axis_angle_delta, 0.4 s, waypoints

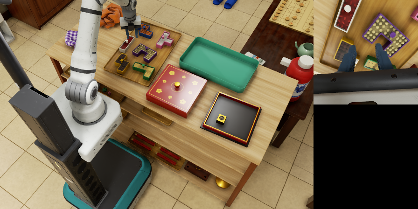R 580 116 143, 0 0 -100, 62 -78 0, 36. Base. Camera -400 -681 1314, 46 31 -83, 53 -85 -2

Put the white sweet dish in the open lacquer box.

position: 3.2 7.5 -6.5; rotation: 0.00 -0.02 1.00 11.5
base: 0.0 0.0 0.0
